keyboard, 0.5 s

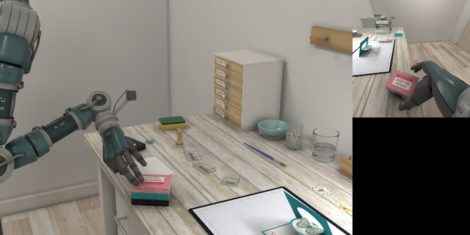R -103 525 1058, 58 81 -7, -5 -5 -100, 96, tips 16 -10 123, 24 104 125, 6 103 125, -10 41 65, -22 40 59. Camera 605, 0 33 94, 100 1 0

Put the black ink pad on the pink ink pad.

> d30 r27 w48 q19 j1 little 1 -1 2
